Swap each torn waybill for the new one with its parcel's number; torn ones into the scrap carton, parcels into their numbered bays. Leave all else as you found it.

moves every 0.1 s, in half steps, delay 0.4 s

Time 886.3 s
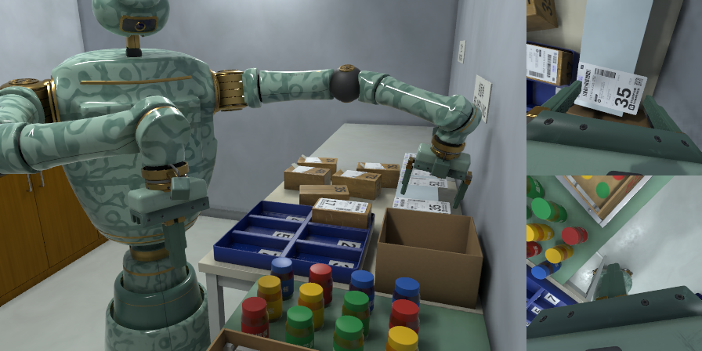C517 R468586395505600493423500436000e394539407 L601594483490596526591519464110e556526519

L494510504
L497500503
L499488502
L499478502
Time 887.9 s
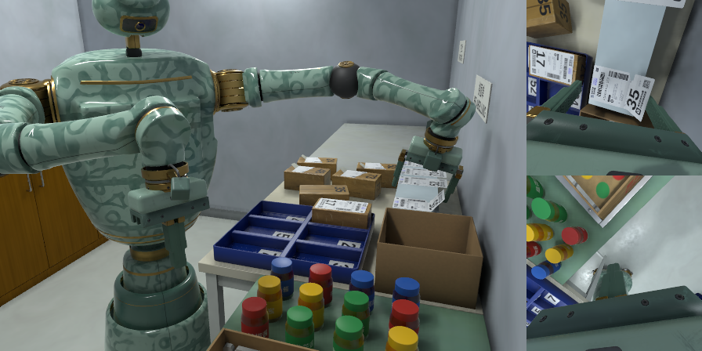C517 R468586395505600493423500436000e394539407 L595589485487595527591522464110e557524526

L518504492
L520504493499500497478
L521502491
L522502494499500497478
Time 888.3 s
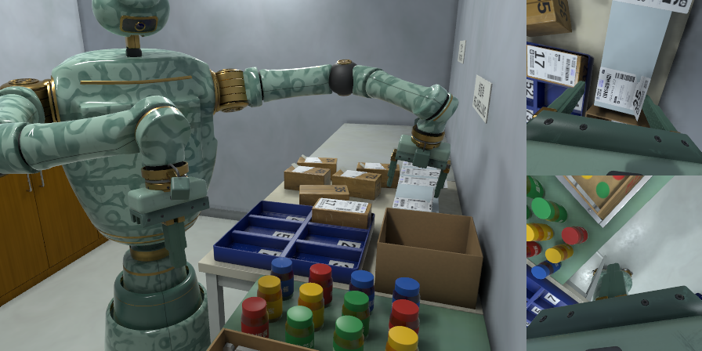C517 R468586395505600493423500436000e394539407 L592588486494597525592515463099e557523533

L523502492
L521502491499500497478
L520502493
L519500495
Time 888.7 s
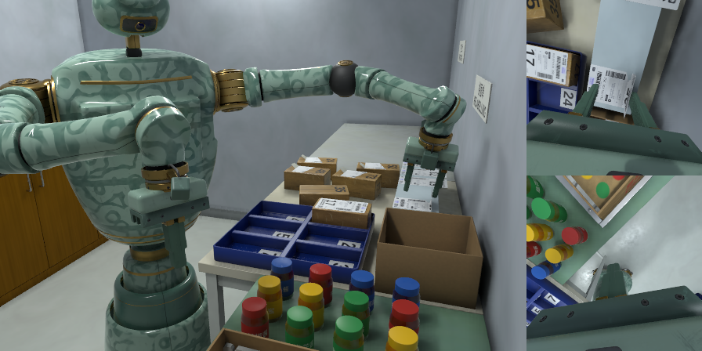C517 R468586395505600493423500436000e394539407 L597590484495597524592514463055e557524529

L510500496
hold
hold
L499498502501500498489
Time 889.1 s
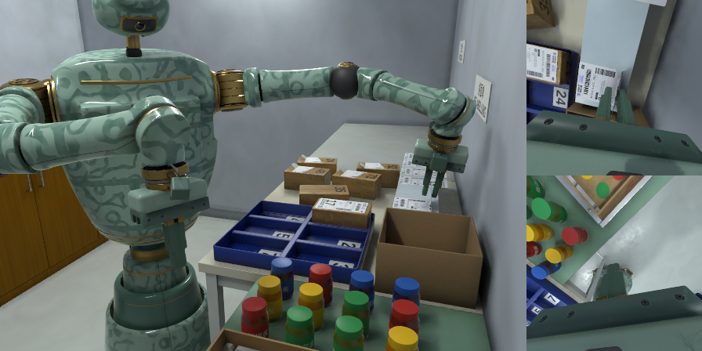C517 R468586395505600493423500436000e394539407 L602590482496597524592513463011e557524524

hold
hold
hold
hold
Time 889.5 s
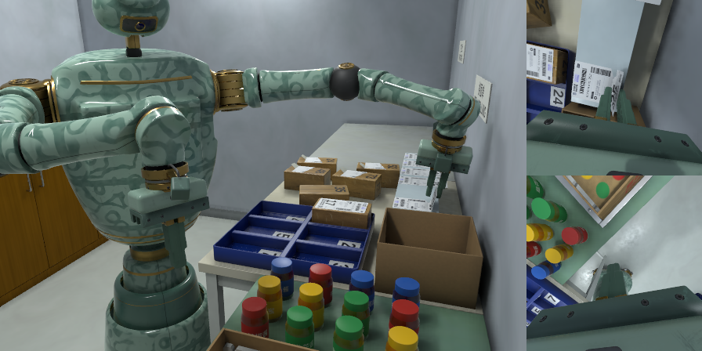C517 R468586395505600493423500436000e394539407 L603590482496597524592513463011e557525522

hold
hold
hold
L492478503
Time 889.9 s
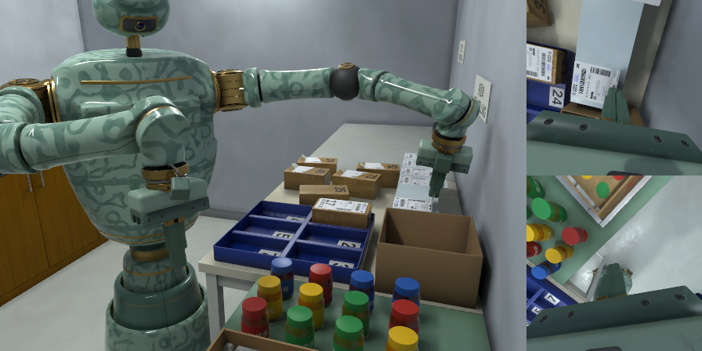C517 R468586395505600493423500436000e394539407 L603590482497597524592512464000e557525522

L484456507
L477446510
L475448509e499472530
L479444509
L483434506499500502500
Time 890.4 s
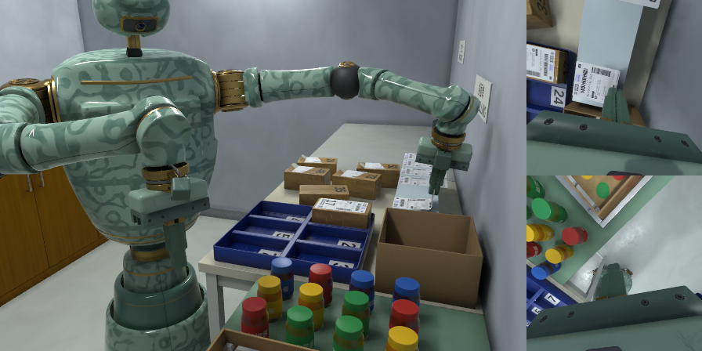C517 R469586395505600493423499436000e394539407 L602588482497597524592512463000e557524523

L476424501499508502500
L468424494497520503500e493466517
L454450479494536504500
L442478468492552503500
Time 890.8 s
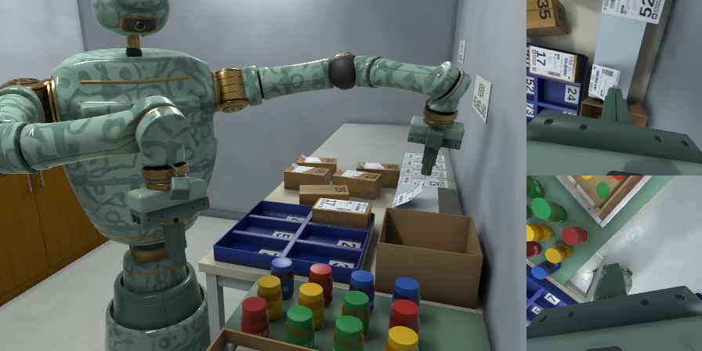C517 R468586395505600493423500436000e394539407 L598575484497597524592512463000e557518529

L438492462490560504500
L436494461489562506500
L436496461490562504500
L434498460490562504500
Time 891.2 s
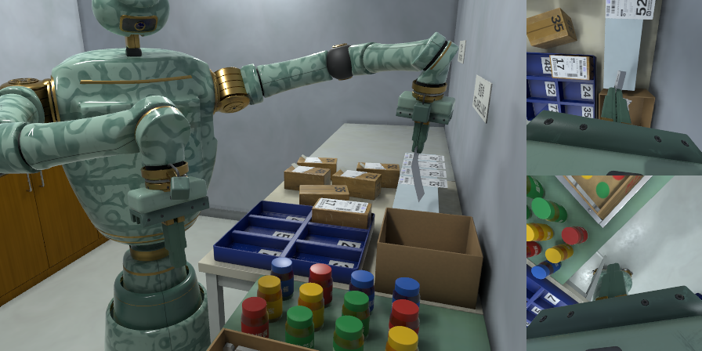C517 R468586395505600493423500436000e394539407 L589562481500598520582511444000e556513534

L434498460490562504500
L434496460490562504500
L432496460492564503500
L432498460493564501500
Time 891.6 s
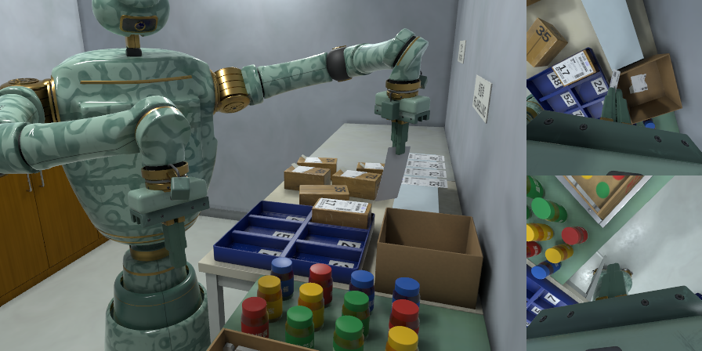C517 R468586395505600493423500436000e394539407 L575561473505599511548507412000e556514537

L432500460494562498500
L432500460497562497500
L432502460499562493500
L432502460499562491500
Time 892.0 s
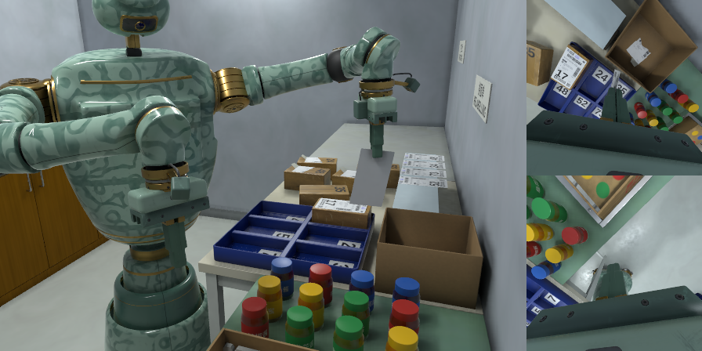C517 R468586395505600493423499436000e394539407 L561561464506600502501502400000e556515535

L432502460500562489500
L432502460500560489500
L432504460500560489500
L432504460499562487500
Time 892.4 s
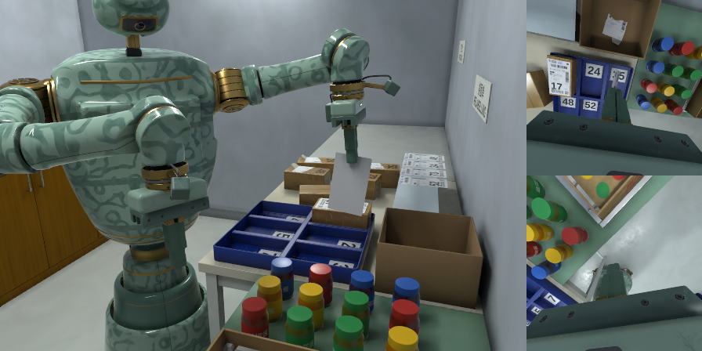C517 R468586395505600493423499436000e394539407 L546561455510599496455501411000e556514529

L434504460500560485500
L437506464498560484500
L439506464496560483500
L441506465497560481500
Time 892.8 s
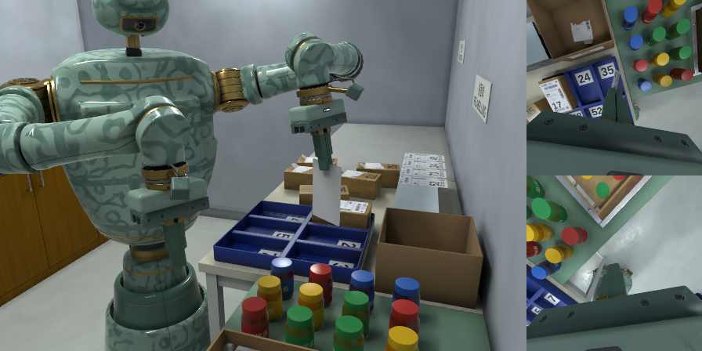C517 R468586395505600493423499436000e394539407 L531562446516598490419507441000e554513518

L444508467495558481500
L446508467494558478500
L446508467494558478500
L446510467494558478500
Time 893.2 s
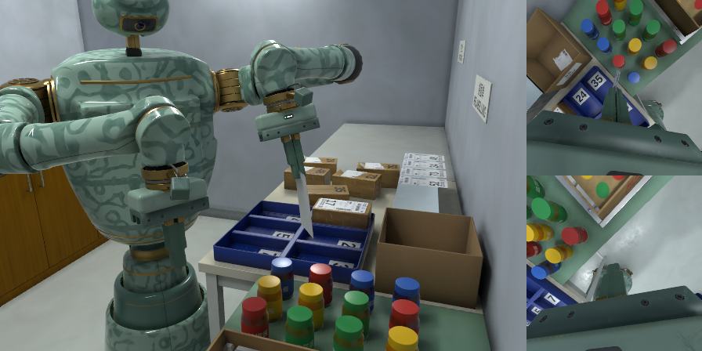C517 R468586395505600493423499436000e394539407 L517564438522596480403519483000e551513507

L447510470492558477500
L447510470492558477500
L446510469492558477500
L446508469493554480500
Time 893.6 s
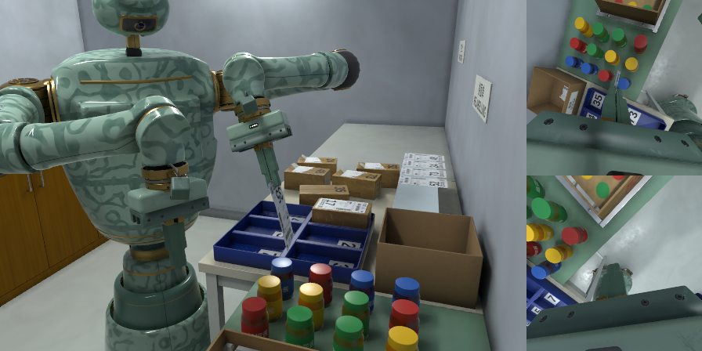C517 R468586395505600493423499436000e394539407 L505566431525591466410534525000e548516497

L450508473494536487500
L459508479496516494500
L475504488499506497500
L490502494
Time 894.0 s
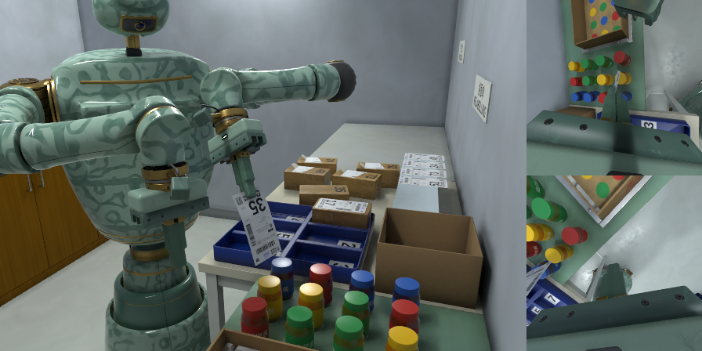C517 R468586395505600493423499436000e394539407 L492568423520583449439552560000e543523488

L496500498
hold
hold
hold
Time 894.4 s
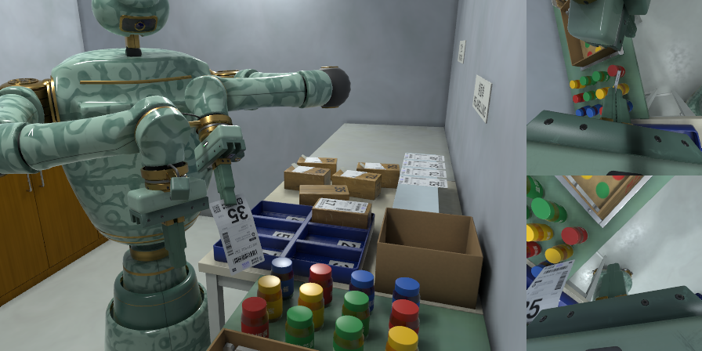C517 R468586395505600493423500436000e394539407 L486570420519582446446554564000e540525484

B499501503
B498504510
B495508522
B493512534
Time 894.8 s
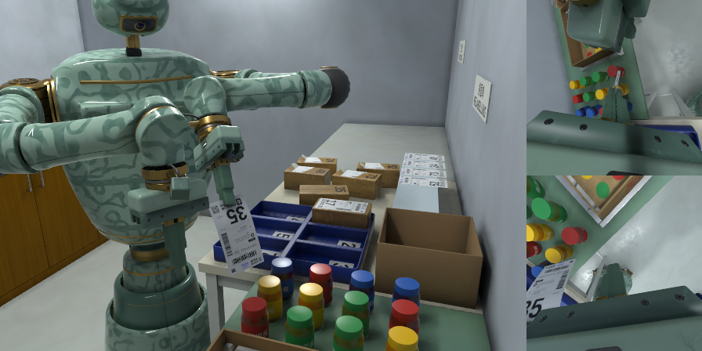C517 R468586395505600493423500436000e394539407 L486570419519582446446554564000e540525483

B490515544
B488518553
B486521562
B484524568
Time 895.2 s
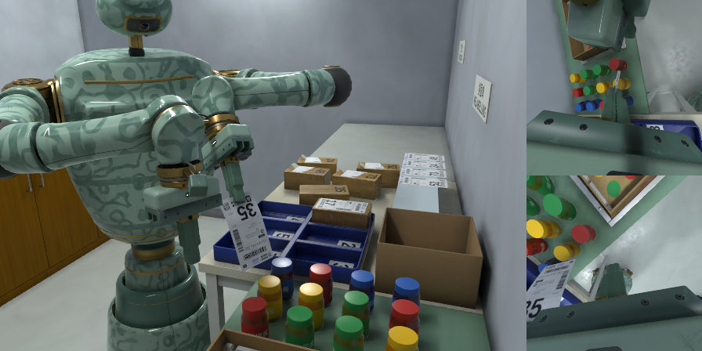C517 R476586399506600494426500432000e398539408 L492570425521582447443554562000e542525489

B483525573
B482526576
B482526577
B482526576
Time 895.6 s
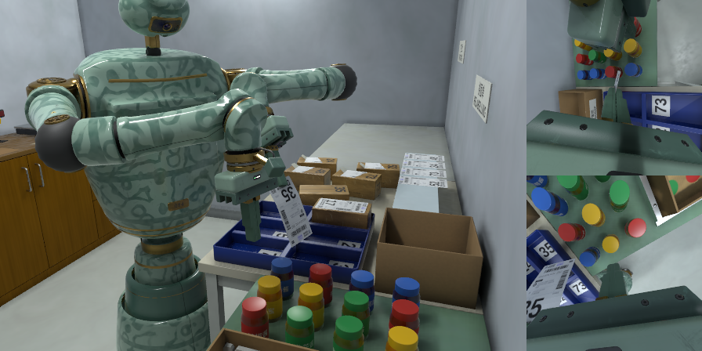C517 R501586420507600495439500421000e422539415 L513570448530582451433554551000e551525517

B483525574
B484524570
B485522563
B487520556
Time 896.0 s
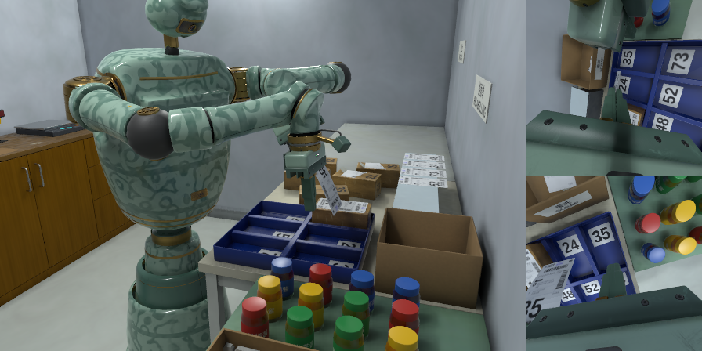C517 R530586455508600496459499409000e453539431 L535570485540582460423554534000e555525560

B490516547
B492513537
B494509526
B497505514
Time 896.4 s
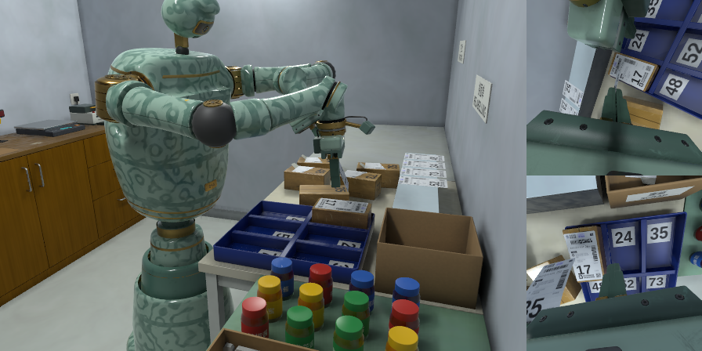C517 R547586491508600498479499402000e478539453 L546570521548582469418554517000e551525600

hold
hold
hold
hold
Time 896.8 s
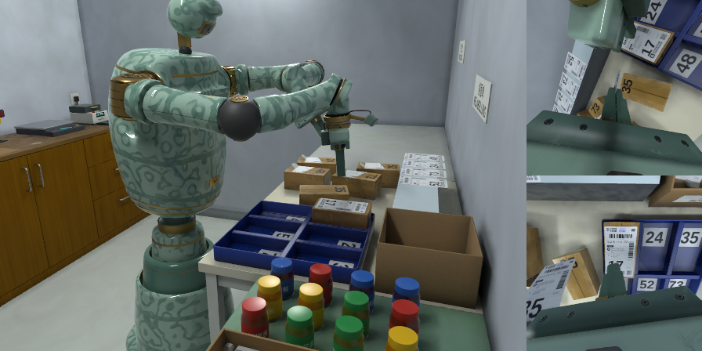C517 R553586510508600498489499401000e490539466 L549570540551582473416554509000e544525622

hold
hold
hold
L499510502
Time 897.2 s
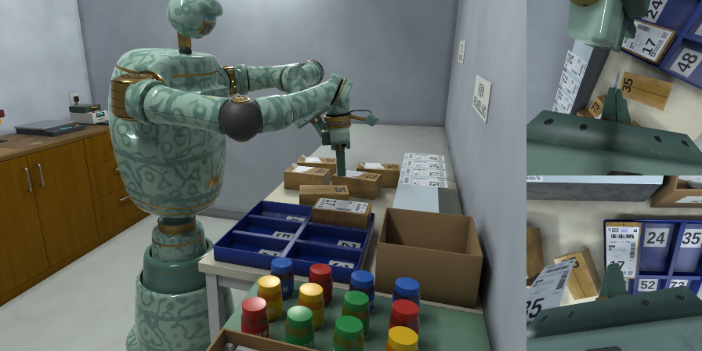C517 R553586510508600499489500401000e491539467 L549570540551582474416554509000e544525623

L498520504
L498524504500498500500
L498522504
L498514504
L499504502
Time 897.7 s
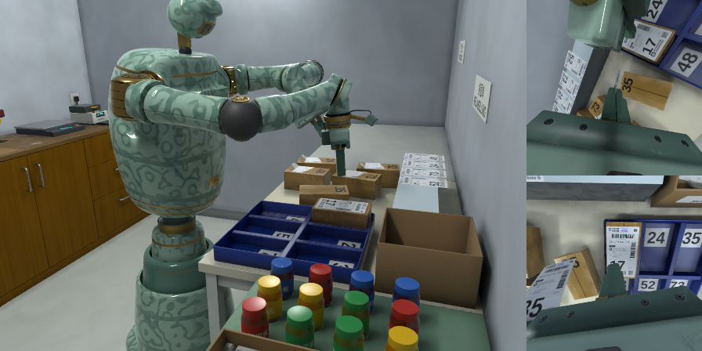C517 R553586510509600499489500401000e491539467 L549571540551582474417554509000e544525623

hold
hold
L498516499
L496532500
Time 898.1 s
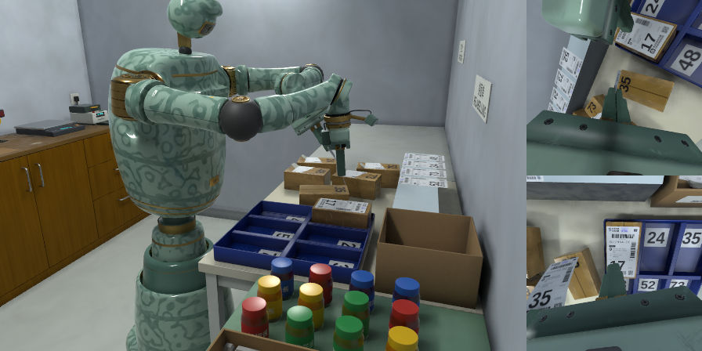C517 R553586510508600499489500401000e491539467 L549575541551582474416554508000e544528624

L481534503
L465528505
L460528503
R500502506501502503500 L462532504
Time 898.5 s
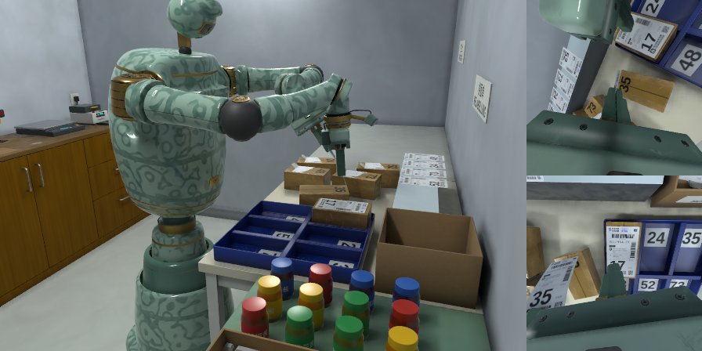C517 R553586510509600499489500401000e491539467 L549577540551582474416554508000e544529623

R508518540503518510500 L466536504
R514536577505534519500 L471540503
R515546595506538522500 L477542504
R514548594507536520500 L483542504
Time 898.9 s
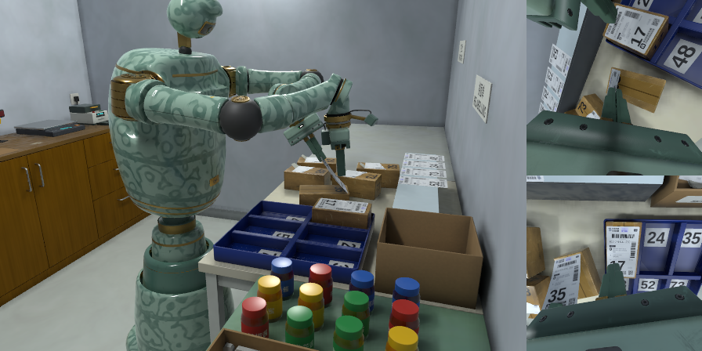C517 R553586510509600499489500401000e491539467 L543584541551582474416554508000e544533622

R507554589506524513500 L487542501
R502560581502512505500 L489538500
R500556552 L494524500
R500544522 L497506501500502500520
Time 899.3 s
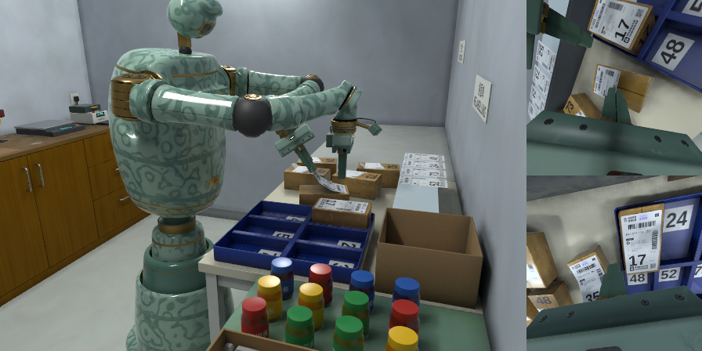C517 R556593524496600501469500405000e497540483 L537592542551582474416554508000e544538619

R500526504
L500504500502500501500
hold
hold
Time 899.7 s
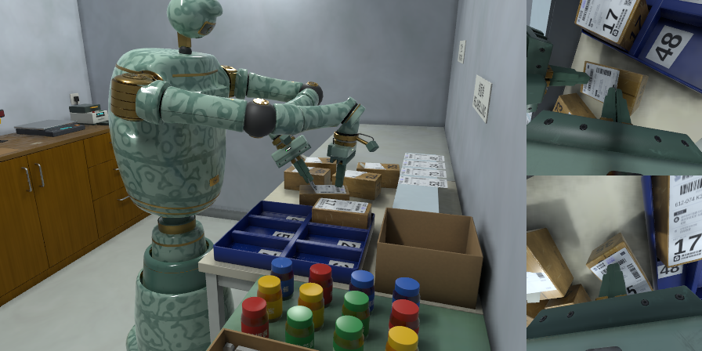C517 R557605540490599504458500409000e499545502 L535600542551582474417555507000e543544618

hold
L500496500499500502500
L489478500500500511500
L480462501501500518500
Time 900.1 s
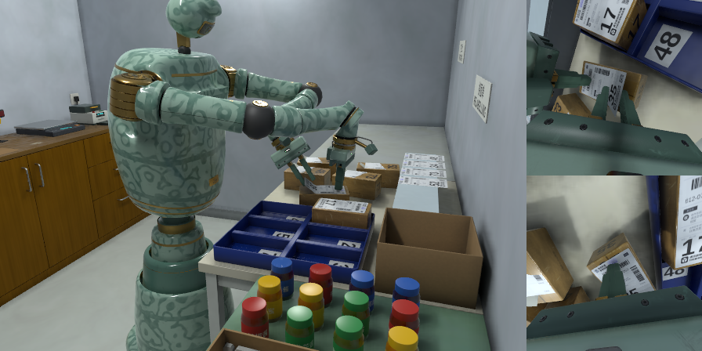C517 R557607541491599504458500409000e499546503 L534600542551582474417555508020e543544618

L482466501501500513500
L491484501500500504489
L504510502501500498500
L515530500500500494482
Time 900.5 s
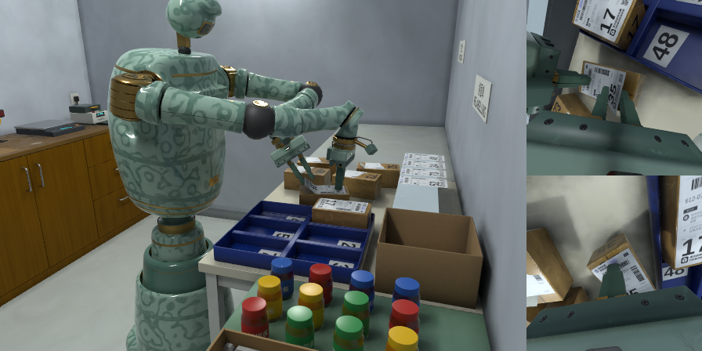C517 R557607541491599504458500409000e499546503 L533598542548584474415552508020e543543619

L524538499500500494500
L529534497
L526532500
L513528501
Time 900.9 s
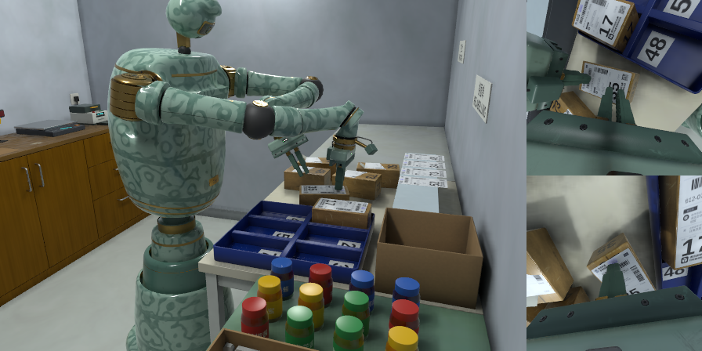C517 R557607541491600504458500409000e499546503 L531595542544586475413548509008e544540618

L487516501
L468502504
L475480509
L501458520
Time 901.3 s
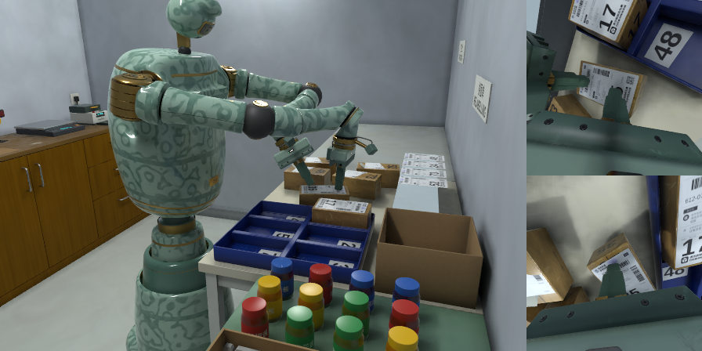C517 R557607541491599504458500409000e499546503 L536603542547585475414550509000e543545620

L530464549498500504500
R500512500 L546484577500500504500
R500502500 L554492589501502503500
R496492500500496500500 L552494586503506503510
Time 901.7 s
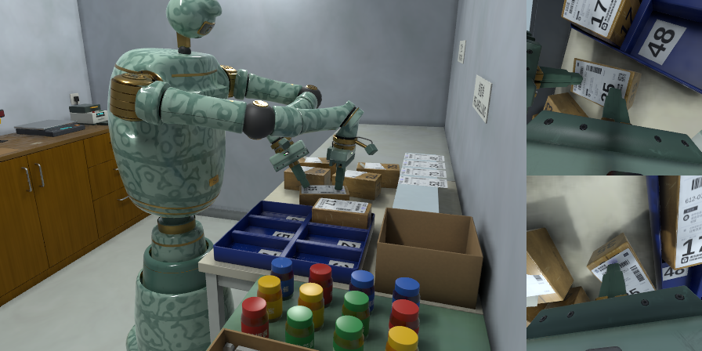C517 R557607541491599504458500409000e499546503 L532602543547584475414551509000e543546619

R469490502499478493500 L534490570512518507508
R438492503496458488500 L515484554519534512511
R444506501497462490500 L502482538524544514500
R474516500500478496500 L498482532526548515510
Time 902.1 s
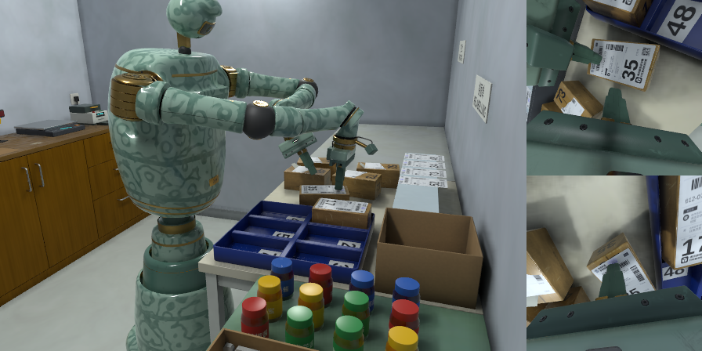C517 R557607541491599504458500409000e499546503 L541597557545585474413549509000e540541639

R493506501500484500500 L495484528527550518500
R498486499499484502540e503486499 L492486525527550518509
R498472499499488491540 L490486524526552517500
R496462498498494478540 L490488524521552517512
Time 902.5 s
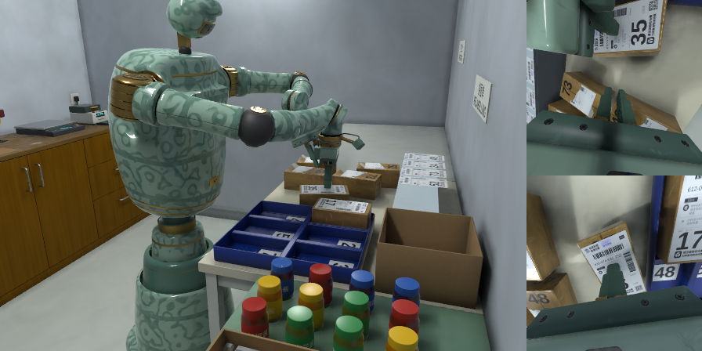C517 R548606541497600501479500402000e497548491 L546594570533591476415539534011e535536655

R496460500497498471540 L490492524518552518500
R496462500498500469540 L491496527516554519514
R497472501498502478520 L491498527513556522500
L490500524508554523516
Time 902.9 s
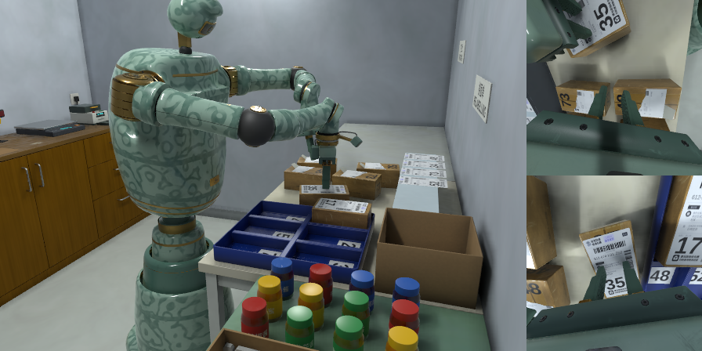C517 R547604542500600500490500401040e497547489 L545591576513598486432519570026e534531656

R500498500 L490504524505554524500
L492508525503554525517
L492508525503552525500
L491508527501552524516
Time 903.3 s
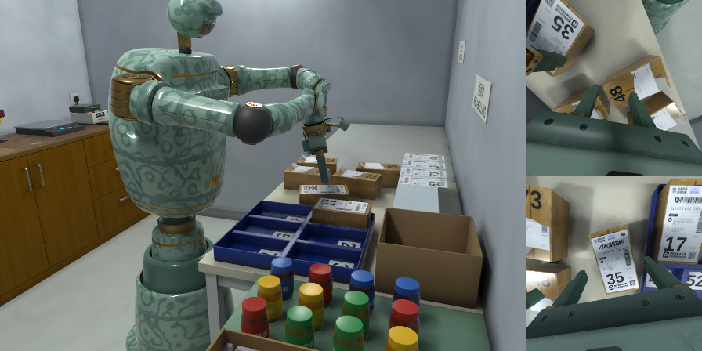C517 R546596542521598498490500400100e496543481 L543590581494600496464502593052e535530655

L490510524501550524500
L493508523501548524500
L495506517501534518500
L496502509501518509500
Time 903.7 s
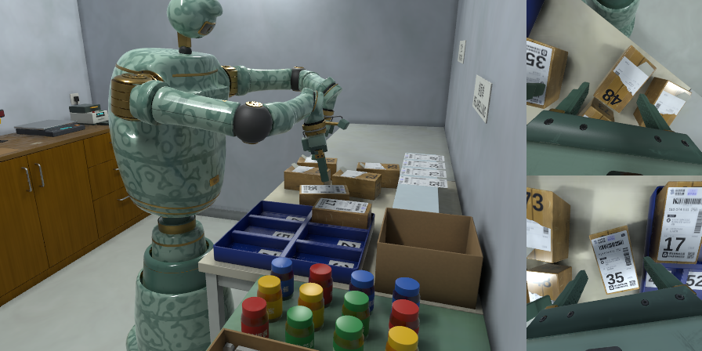C517 R547596541521598498490500400100e496543481 L541591587476597505505496600085e535532654

hold
L497500501500502500500
L500500500
hold
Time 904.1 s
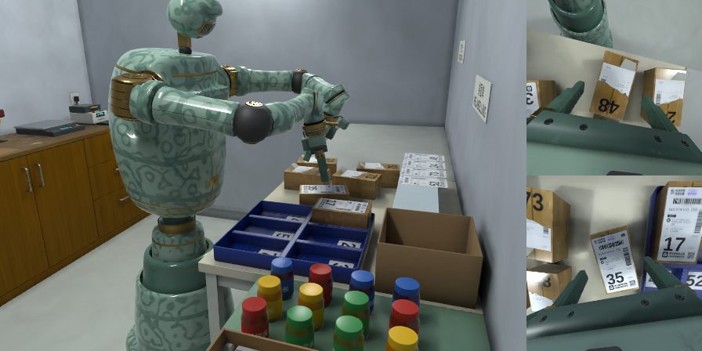C517 R547596541521598498490500400100e496543481 L540593592463592515538500592101e536534651

hold
R502520501499498497500 L490524504
R505550498499496493500 L478558511500502500500
R504566500500498494500 L480578511
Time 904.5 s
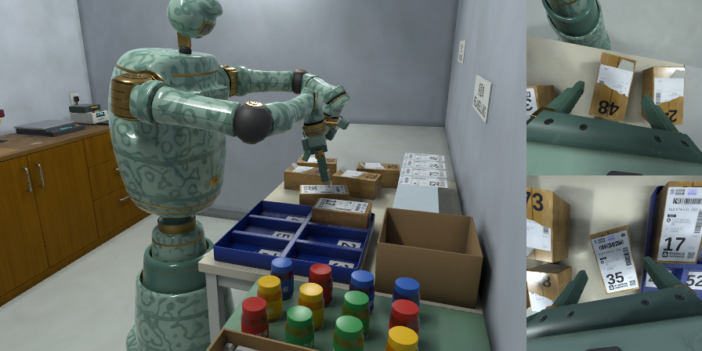C517 R547596542521598498490500400100e496543481 L540593592463591517541500591101e537534651

R500568500 L489582506
R498550499 L495560502
R498522499 L497528501
R498506499
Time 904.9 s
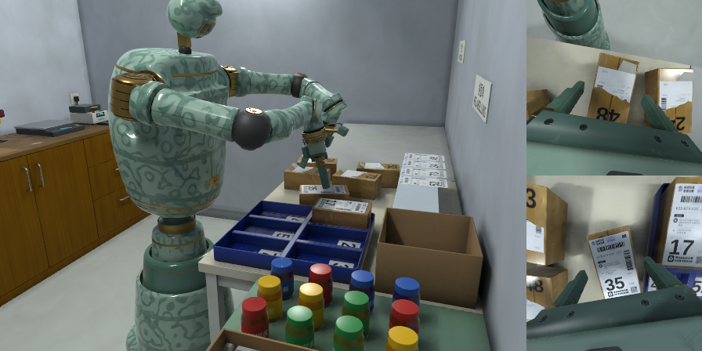C517 R547603541523597498492500400100e495547481 L537601593463591517542500591101e536538652

hold
L500500500
R500498500500500500478 L500500500500500500475
hold
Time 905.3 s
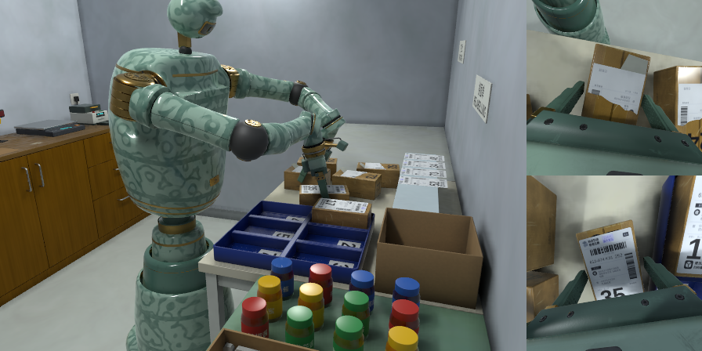C517 R547612541524597498492500400100e493554482 L536612594463591517542500591101e535545652

hold
hold
hold
R499498502500500500495 L498498499500500500493
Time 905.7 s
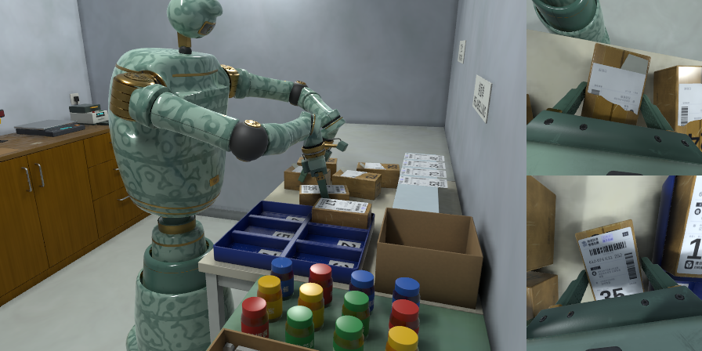C517 R547612541524597498492500400083e493554482 L536612594463591517542500591082e535545652

L498498499500500500504
R498472499 L500478500
R498434499 L500452500
R496410494 L498456499
R496408488 L497480501
R497430460500504500500
